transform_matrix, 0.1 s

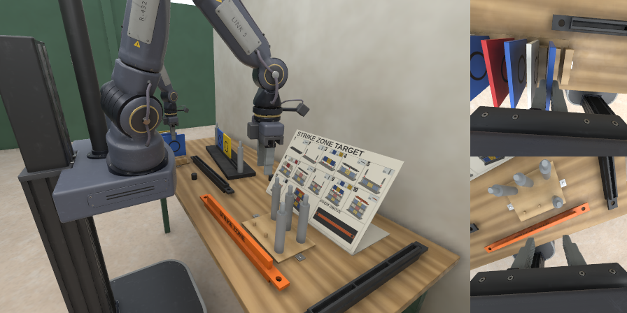R 341 -358 270, 0 0 -100, -30 -96 0, 46. L 297 436 153, 0 0 -100, -1 -100 0, 7. Base. Camera 12 -801 502, 45 82 -35, 88 -48 0
right matrix: 0.955 -0.296 -0.003 0.341 -0.296 -0.955 0.004 -0.358 -0.004 -0.003 -1.000 0.270; gripper: 0.046
left matrix: 1.000 -0.010 -0.002 0.297 -0.010 -1.000 0.004 0.436 -0.002 -0.004 -1.000 0.153; gripper: 0.007
base: 0.000 0.000 0.000

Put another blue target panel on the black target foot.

right matrix: 0.955 -0.296 -0.003 0.341 -0.296 -0.955 0.005 -0.358 -0.004 -0.004 -1.000 0.270
left matrix: 0.994 -0.109 0.001 0.311 -0.109 -0.994 0.001 0.422 0.001 -0.001 -1.000 0.195; gripper: 0.000
